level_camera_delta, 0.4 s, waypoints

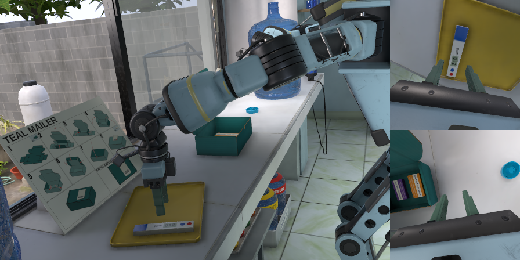R 187 362 1563, -32 94 11, 34 1 94, 34. L -131 444 806, 0 100 -1, 5 1 100, 50. Base. Camera 524, -4 31 95, 99 11 0

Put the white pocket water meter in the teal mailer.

R500500500 L494560501500500500500 B500500500
